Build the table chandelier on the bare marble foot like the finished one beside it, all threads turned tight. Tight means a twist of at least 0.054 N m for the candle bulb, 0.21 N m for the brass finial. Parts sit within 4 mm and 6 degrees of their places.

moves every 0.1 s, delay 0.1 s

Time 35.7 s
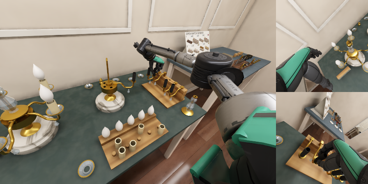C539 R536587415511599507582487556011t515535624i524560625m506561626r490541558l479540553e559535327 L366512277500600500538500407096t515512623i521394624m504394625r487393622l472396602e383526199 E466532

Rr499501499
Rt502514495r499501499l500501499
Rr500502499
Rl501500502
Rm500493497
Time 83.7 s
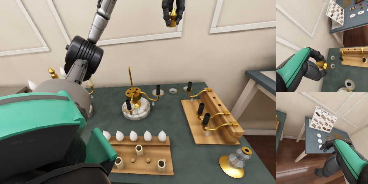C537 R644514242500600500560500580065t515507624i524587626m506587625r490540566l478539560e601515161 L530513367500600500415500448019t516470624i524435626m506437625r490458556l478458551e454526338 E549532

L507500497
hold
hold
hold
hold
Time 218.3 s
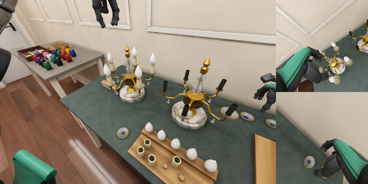C540 R639601339501600500547500588071t515504624i523590625m506590625r490540566l478539560e616534236 L471514368500600500443500418040t515481624i524426626m506425626r490460566l479461559e411519306 E523532

hold
hold
L498499499
hold
hold
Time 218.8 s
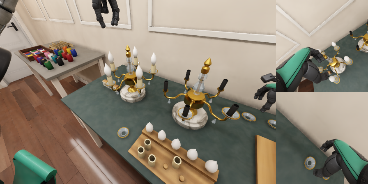C540 R639602339500600500547500588071t515504624i523590625m506590625r490540566l478539560e615534235 L471514368500600499443499418040t515481624i524426626m506425626r490460566l479461559e410519305 E523532

hold
R502508499
R502516499
R502527499
R502533500
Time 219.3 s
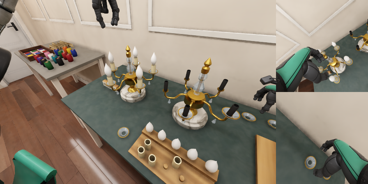C540 R639604339500600500547500588071t515504624i523590625m506590625r490540566l478539560e615536235 L471514368500600499443500418040t515481624i524426626m506425626r490460566l479461559e410519306 E523532

R501531500
R500523500
R500511500
hold
hold
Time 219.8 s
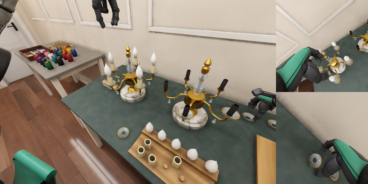C540 R640618338500600500547500588071t515504624i523590625m506590625r490540566l478539560e613542238 L471514368500600499443500418040t515481624i524426626m506425626r490460566l479461559e410519305 E523532

hold
R499506500t500503500i500498500m500497500
R499513499i500499500m500498500
R499518499t500510500i500495500m500495499r500500498l501501498
R500517500t500502500i500499500m500499500r500500499l501500500
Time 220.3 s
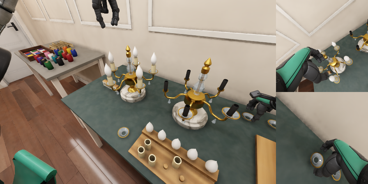C540 R639621338500600500547500588067t515506624i523588625m506588625r490540566l478539560e613543238 L471514368500600499443500418040t515481624i524426626m506425626r490460566l479461559e410519306 E523532

R500513500t500508500i500495500m500495500r500500499l500500499e497505505
R500509500t500497500i501500500m500501501r500500501l500500501e497501504
R500504500i500501500
Rm500502500
hold
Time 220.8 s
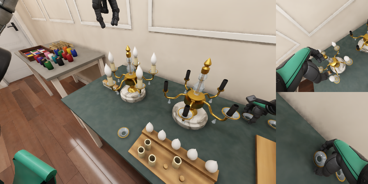C540 R639627339500600500547500588063t515509625i524586626m506586626r490540566l479539560e612545240 L471514368500600499443500418040t515481624i524426626m506425626r490460566l479461559e410519306 E523532

Rt500499500
Rt500503500i500498500m500497500
Rt500505500i500492500m500495500
R501499500i500490500m500495500
Rt500504500i500495500m500495500
R500499500t500499500i500500499m500498500
Rt500504500i500499500r500500499l500500499
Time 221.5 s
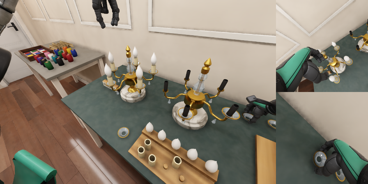C540 R640627339500600500547500588054t515511625i524579626m506581625r490540566l479539560e612546240 L471514368500600499443500418040t515481624i524426626m506425626r490460566l479461559e410519306 E523532

Rt500509499i500496500m500497499r500500497l500500498
Rt501512499i500494500m500496499l501500497
Rr500500497
Rt501512499i499492499m500493499r500500497l501501497
Rr500500497
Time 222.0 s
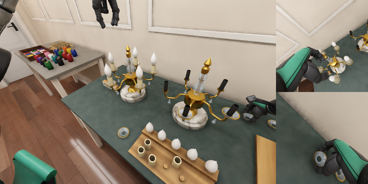C540 R639627339500600500547500588051t515513624i524579626m506580625r490540563l479539557e612545240 L471514368500600499443500418040t515481624i524426626m506425626r490460566l479461559e410519306 E523532

Rm500494499r500500497l500500498
Rr500501497l500500498
hold
R500498500r500501498l500501498
R500490500
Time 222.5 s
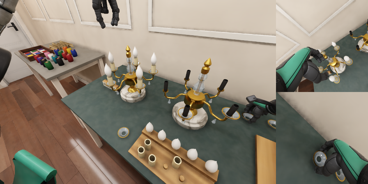C540 R640627339500600500547500588050t515513625i524578625m506579625r490541558l479540553e612545240 L471514368500600499443500418040t515481624i524426626m506425626r490460566l479461559e410519306 E523532

R499479500
R498463500r499501499l500501499
R495450501500499500500
R491440503500497500500e507474491
R484437506500496500500r500501499e504474494
